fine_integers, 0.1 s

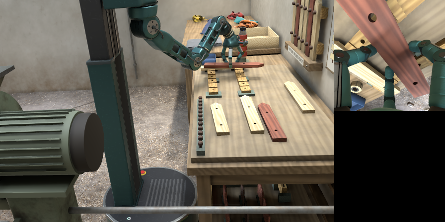R 476 367 871, 0 -1 -100, -94 -35 0, 56, tips 0 -33 151, 40 23 152, -26 15 152. Base. Camera 347 -1400 1401, -13 90 -42, 99 11 -9
47598,36673,87109,25806,-17851,113,5628,0,-3319,15119,3990,2304,15235,-2603,1503,15161,0,0,0

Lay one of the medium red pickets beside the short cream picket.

46023,41401,85907,26882,-16351,71,4154,0,-2985,15054,2591,1504,14927,-1846,1086,14950,1,0,-3
